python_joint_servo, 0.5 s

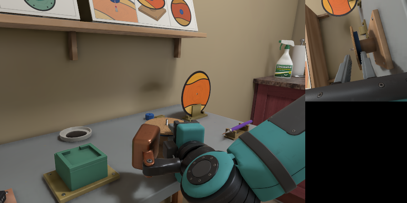R joints -65 -12 141 -93 82 39, 434 276 65, 96 -29 -4, -4 1 -100, 22. Camera 38 544 265, 86 -45 -25, -46 -89 2
arm.servo_j([-1.132, -0.216, 2.457, -1.631, 1.432, 0.674])
arm.gripper.move(0.022)

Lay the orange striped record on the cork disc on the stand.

arm.servo_j([-1.188, -0.202, 2.407, -1.554, 1.589, 0.788])
arm.gripper.move(0.028)
